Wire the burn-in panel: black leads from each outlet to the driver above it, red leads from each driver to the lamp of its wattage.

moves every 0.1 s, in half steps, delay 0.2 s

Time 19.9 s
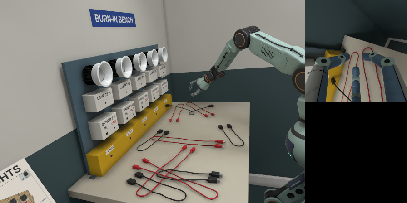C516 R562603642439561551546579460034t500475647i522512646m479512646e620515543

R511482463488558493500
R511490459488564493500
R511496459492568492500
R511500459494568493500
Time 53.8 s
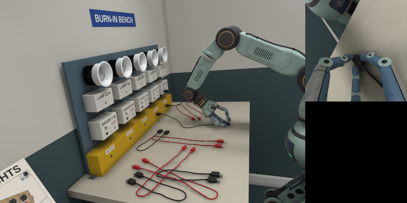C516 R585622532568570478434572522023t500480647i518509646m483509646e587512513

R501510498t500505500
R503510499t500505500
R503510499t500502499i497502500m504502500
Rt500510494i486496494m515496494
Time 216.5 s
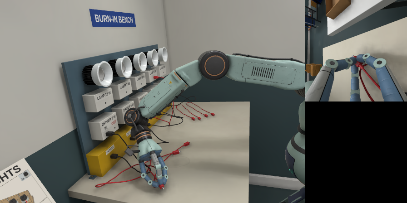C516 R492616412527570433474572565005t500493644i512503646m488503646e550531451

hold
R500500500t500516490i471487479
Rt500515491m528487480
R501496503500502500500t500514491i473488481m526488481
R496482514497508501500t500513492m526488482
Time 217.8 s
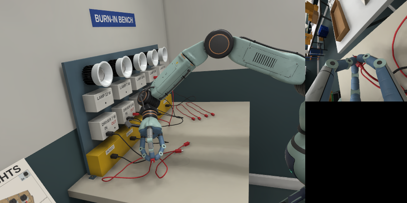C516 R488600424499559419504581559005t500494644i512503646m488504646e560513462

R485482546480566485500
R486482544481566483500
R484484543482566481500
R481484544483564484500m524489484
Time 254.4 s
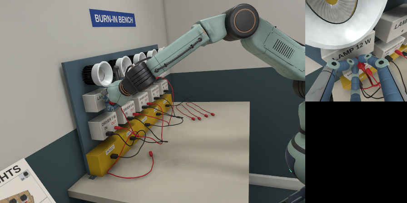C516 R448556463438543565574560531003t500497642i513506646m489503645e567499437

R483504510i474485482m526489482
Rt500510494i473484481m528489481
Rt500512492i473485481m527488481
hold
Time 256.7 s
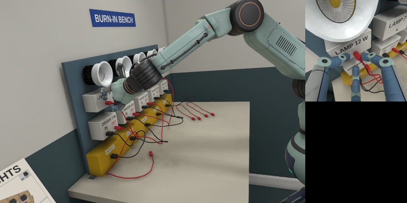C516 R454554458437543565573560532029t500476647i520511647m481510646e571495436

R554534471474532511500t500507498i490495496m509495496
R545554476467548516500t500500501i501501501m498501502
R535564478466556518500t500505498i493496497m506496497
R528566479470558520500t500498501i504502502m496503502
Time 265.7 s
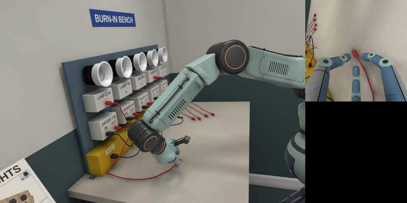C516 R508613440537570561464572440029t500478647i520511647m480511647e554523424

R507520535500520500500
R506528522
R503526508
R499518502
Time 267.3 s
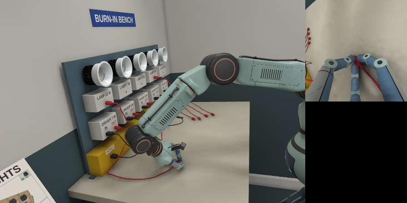C516 R510623450550569551451572451009t500488646i512503646m487504645e550532432

Rt500522486i473489480m527489481
R500508500
R500500500
R500490500
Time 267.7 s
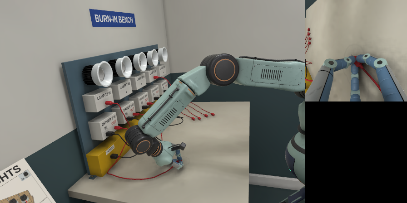C516 R510623450551569552451572451007t500490645i511503645m487503645e550533432

R500472500t500518489i472488480
R500454500t500515491i472487479m528488480
R500442500
R500444500
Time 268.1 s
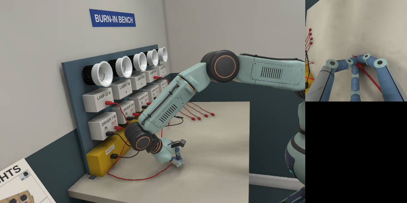C516 R510619450551569551451572451005t500494643i511504645m487504645e550530432

R500466500
Rt500514492i471488478m529488479
hold
hold
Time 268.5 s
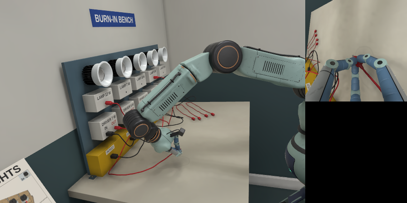C516 R510610450550570551451572451005t500494643i511504645m488504645e553523432

hold
R496480509499498502500m529489478
R492458518498492506500
R486444529498478506500t500513492i470488477m530489478
R482438538498462504500
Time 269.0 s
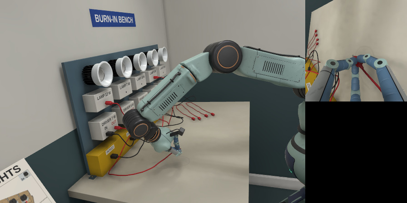C516 R510608450550570551451571450005t500495643i511504645m488505645e553522433

R478436541500446500500
R478440541500438496500
R477444540503436493500
R476448542504438491500
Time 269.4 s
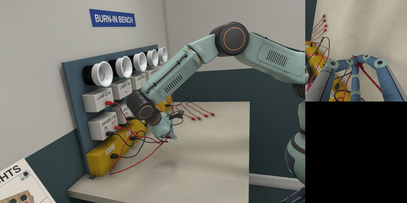C516 R506595459533572561465570437004t500495643i511504645m488505645e560509435

R477450540507438488500t500512493i469489476m531489477
R478454541511438485500
R477454540513438484500
R476454542514438482500
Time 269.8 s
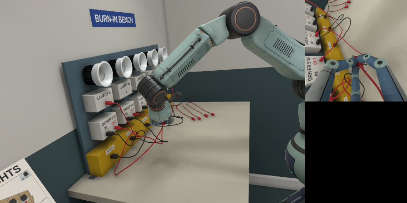C516 R500583468506569572503572431004t500495643i511504645m488505645e570496437

R475456544517440481500
R475458544519442480500t500511494m531490477
R472458545522442479500
R471458544524444480500
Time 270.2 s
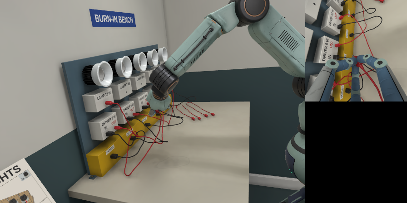C516 R494573477480562576542575449004t500495643i511504645m488505645e578487441

R468458545526446479500
R464460548529450478500
R461462546528456479500t500510494i468489475
R461468542526462485500
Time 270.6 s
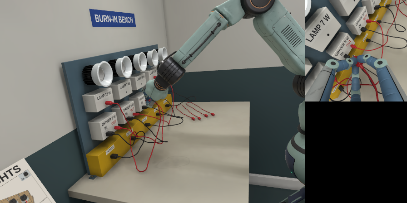C516 R487564487458554573569571487005t500495643i511504645m488505645e585482446

R460478537520474489500
R463488532513484495500t500509495i469490476
R469496522509492499500
R479500513504498502500
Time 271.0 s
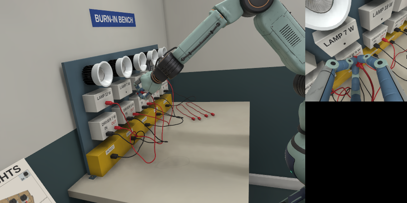C516 R478557496445548569577560520005t500495643i511504645m488505645e586482450

R490500504i468490475m532490476
hold
hold
R493500501t500508496i468490476
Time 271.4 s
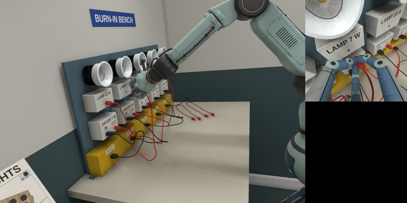C516 R473557500443545568577559525005t500494644i511505645m488505645e583484451

R488498503
R485498505
R486498503501500498500
R488498503t500507496m532491476
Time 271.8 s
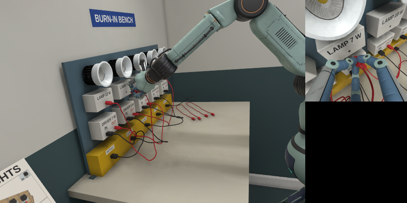C516 R472556500443545568577559525005t500494644i511505646m488505645e583484451

R487500505
R487502505t500506497i468491476
R490500504
R490498504
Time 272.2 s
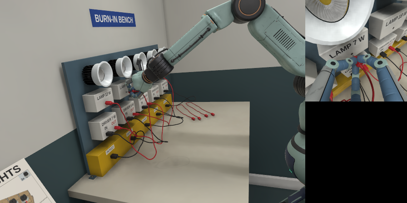C516 R469556501443546569577558525005t500494644i511504646m488505645e580486452

R490500504
R487502505
R485502509t500505498
R483504510i468490475
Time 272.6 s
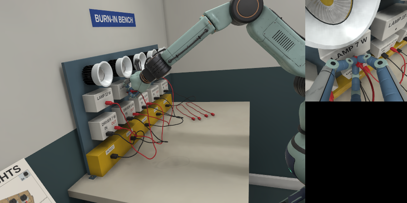C516 R467556502443546569577558525005t500495644i511505646m488506645e579487452

R481504509t500504498i467490475
R483504510m532489476
hold
Rt500514490i473484479m527484480
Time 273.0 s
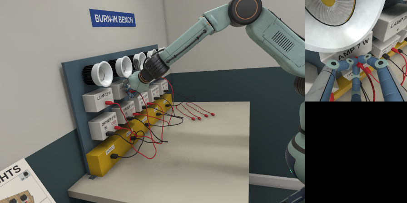C516 R465556502443546569577558525005t500496643i511506645m488507645e578489452

hold
R491502505
R499502502m527485480
R505500498t500509494i478489485m522489486
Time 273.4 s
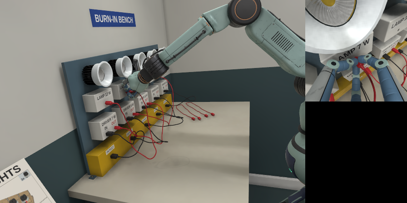C516 R465556502443546569577558525004t500497642i511506645m488507645e577489452

R505500498t500503498i492496496m508497496
Rt500499500i501501500m499501500
Rt500498500i502502500m498502500
hold
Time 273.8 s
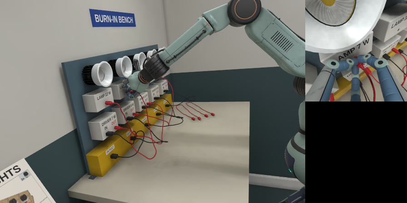C516 R465556502443545569577558525004t500497642i511504645m487505645e578488452

hold
Rt500493501i504504500m496504500
R505498498t500488503i505504501m495505501
R509496493t500487503
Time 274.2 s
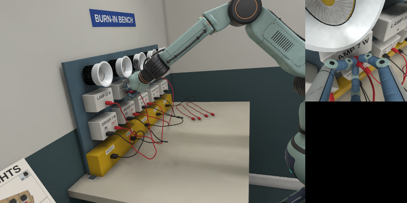C516 R466556502443545569577558525009t500494642i514506646m485507645e578488452

R514494487t500491503i503502501m499501501
R521490481t500495502m500500501
R531486474t500497501
R538484466i500501500
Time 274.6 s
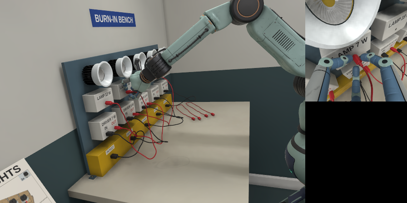C516 R468556501443545569577558525025t500481645i518510646m480511646e580487452

R541476454498496499500
R537474439499492497500
R518480416499492497500
R493488393500496496500
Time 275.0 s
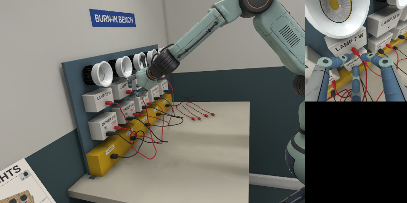C516 R475552493442546567577559526027t500479646i519511647m481511647e587481449

R472496386502502496500
R457502391502506496500
R451508405499506497500
R449512426498504499500
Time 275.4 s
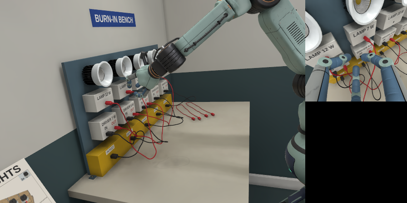C516 R475548472441547566577557529028t500478646i519511647m481511647e588480442

R450514455498502504500
R454516480500502506500
R466512499
R479508508
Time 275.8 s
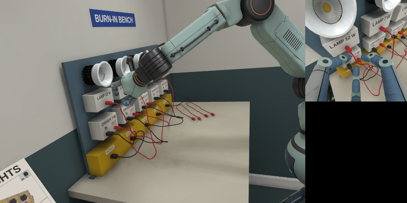C516 R464551455444547568578557525028t500478646i519511647m481511647e577489434

R491504507499500502500
hold
hold
hold
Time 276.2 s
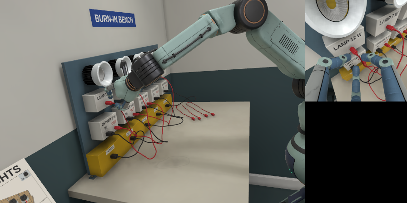C516 R458553456444546568578558524028t500478646i519511647m481511647e572493433

R486504512502500501500
R473510523
R469512528502500501500
R471512527
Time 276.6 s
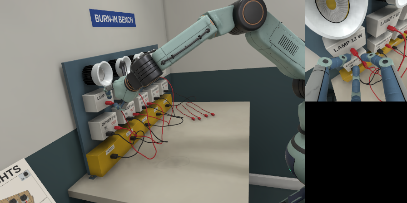C516 R456553457443546569577559525028t500478646i519511647m481511647e572494434

R476508520
R481506514
R490504509
R495504507502500501500
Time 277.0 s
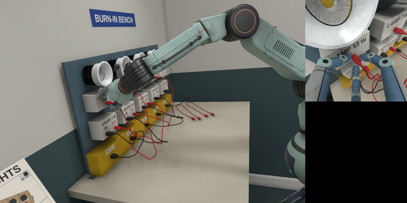C516 R450555463443545569577559525028t500478646i519511647m481511647e567499435

Rt500498501
R497502503t500496502
hold
Rt500501502i496498500m505497500
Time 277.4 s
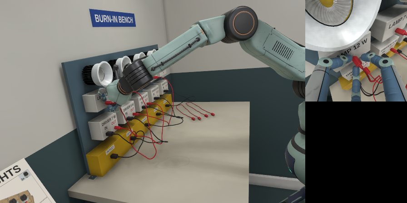C516 R449556463443544569577559526026t500481645i519511647m481511647e566500435

Rt500502502
Rt500503501i496498500m505497500
Rt500504501i496497500m501500500
Rt500504500i496497500m500501499
Rt500504500i496497500
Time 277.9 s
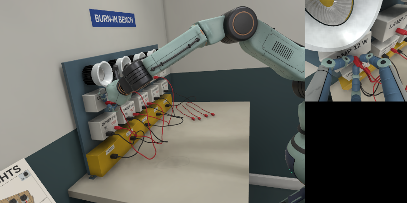C516 R449556463443544569577559526018t500485646i515509647m484509647e566501435

Rt500503500i495498500
Rt500505497i493497496m509495496
Rt500512493i484491489m519489490
Rt500517489i478487482m526486483
Ri477488483m526487483
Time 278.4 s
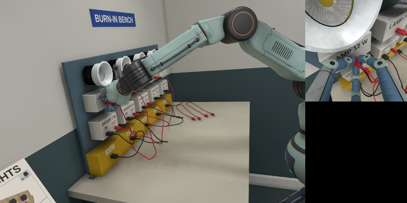C516 R449556464443544569577559525011t500490646i511506647m483509646e566501435

Rm526488483
Ri476490483
Rt500514491m527488482
Ri475489482m527487482
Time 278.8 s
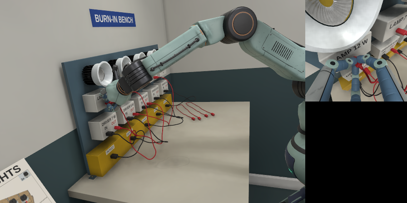C516 R449556464443544569577559525005t500494643i510504645m486506645e566501436

Ri475489481m528487481
hold
Rt500515491i473489480m529487480
Rt500515490m529487479
R501500498
R498500499
R495500502
R494500504
R492502503
R491502505t500513492i472489479m530486479
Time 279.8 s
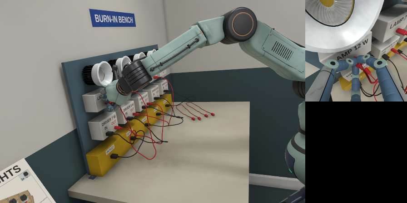C516 R449556464443544569577559525005t500495643i510504645m486507645e565501435

R489502506
R488504508
R487504510
Rt500511494
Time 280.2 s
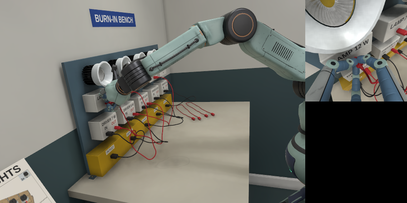C516 R448556464443545569577559525004t500496642i510505645m486508645e565502435

hold
hold
R498504506
R506502500t500507496i478490485m524488485
R504502500t500503498i492497496m509496496
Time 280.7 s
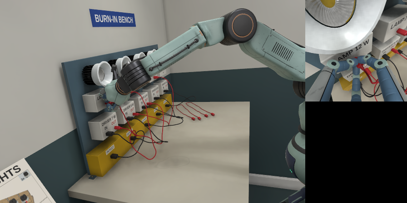C516 R448556464443545569577558525004t500497642i510506645m486508646e565502435

Rt500500499i501501500m500502500
Rt500499499i502503500m498503500
Rt500499499
hold
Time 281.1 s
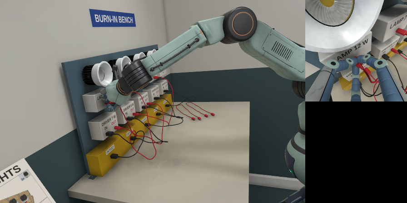C516 R449556464443544569577559526007t500495643i511505646m485508646e566501435

R502500501t500493500i504503500m496503500
R506498496t500487502i506504501m494504500
R509496493t500485503m495503500
R514494487t500491503i504502501m500500501
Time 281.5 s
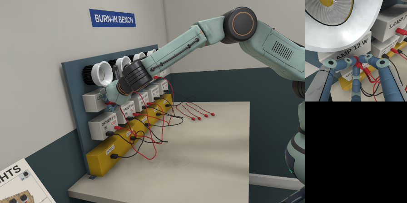C516 R449556464443544569577559525015t500490643i514508645m482511646e566501435

R521490481
R531486474
R542482468
R560480467
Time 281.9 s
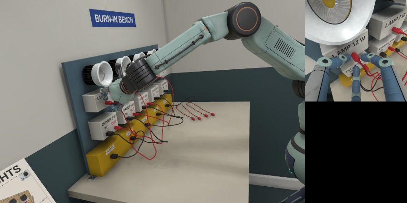C516 R453554460443544569577559526028t500478646i518510646m480512647e568498435

R570480469
R547488481
hold
hold
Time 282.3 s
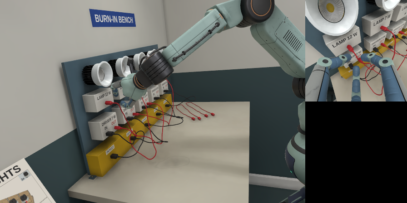C516 R466550453443544569576559526028t500479646i519510646m481511647e577489433

hold
hold
B500498500
R500500500 B500495500
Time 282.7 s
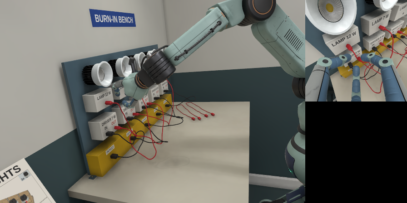C516 R466550453443544569577559526028t500479646i519510646m481511647e578488433

B500491500
B501487500
B501483500
B501480500
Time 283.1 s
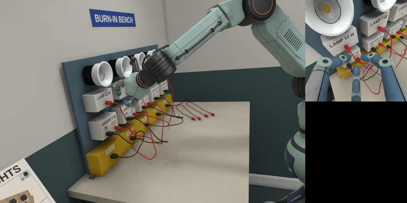C516 R467550455443544569577559525028t500479646i519510646m481511647e579488435

B501477500
B501474501
B501471501
B501469500
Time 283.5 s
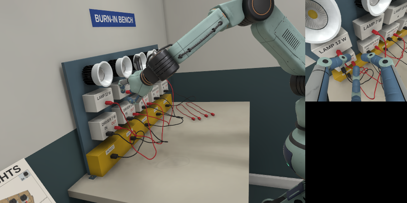C516 R471550464443544569577559526028t500479646i519510646m481511647e582488443

B501467500
B501465500
B501464501
B502463501
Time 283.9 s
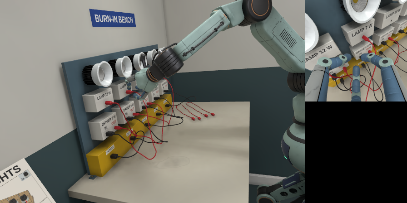C516 R476550477443544569577559526028t500479646i519510646m481511647e587488456

B502462500
B502461500
B501462500
B501463501
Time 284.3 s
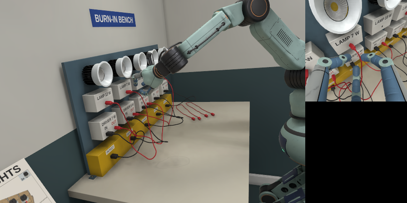C516 R482550492443544569577559526028t500479646i519510646m481511647e593488471

B501463501
R500500500 B502464500
B502466500
B501468500
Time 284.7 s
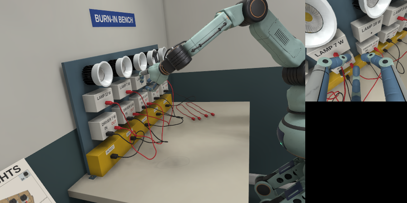C516 R487550505443544569577559526028t500479646i519510646m481511647e599488486

B501471500
B501473500
B501476501
B501478501
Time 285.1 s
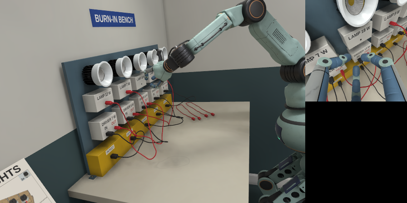C516 R493550520443544569577559526028t500479646i519510646m481511647e604488499

B501482500
B500485500
B500489500
B500493500
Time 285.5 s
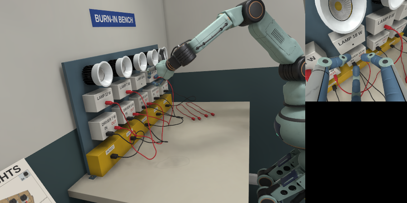C516 R496550528443544569577559526028t500479646i519510646m481511647e607488508

hold
hold
hold
hold
